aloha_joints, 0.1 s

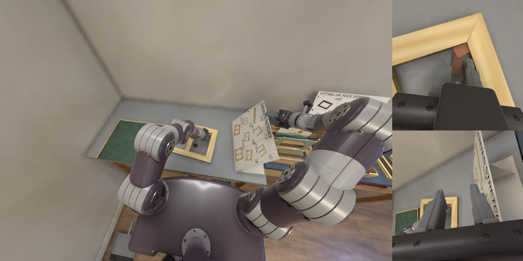R joints 35 14 33 94 -99 -46 -89, 525 -317 347, 69 39 -62, 4 -87 -50, 40. L joints -15 51 70 33 123 15 -141, 552 5 25, 48 -36 -80, -59 -81 0, 22. Torso joints 876. Base. Camera 14 9 880, 55 9 -83, 15 -99 0
[-0.265, 0.883, 1.215, 0.575, 2.147, 0.261, -2.463, 0.24, 0.603, 0.250, 0.576, 1.639, -1.733, -0.799, -1.556, 0.42, 0.876, 0.000, 0.000, 0.000]

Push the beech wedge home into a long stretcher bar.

[-0.259, 0.825, 1.239, 0.610, 2.119, 0.267, -2.469, 0.24, 0.603, 0.249, 0.577, 1.639, -1.733, -0.799, -1.556, 0.42, 0.876, 0.000, 0.000, 0.000]
